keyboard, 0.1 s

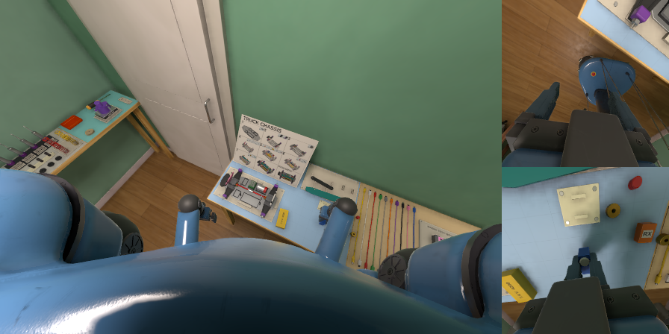R 364 858 184, 0 100 0, 92 0 -38, 19. L -224 823 184, 0 100 0, 99 0 -11, 94. Base. Camera 1727, 0 87 50, 100 0 0

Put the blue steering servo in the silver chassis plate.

R> a8 r13 w11 i1 e1 x19
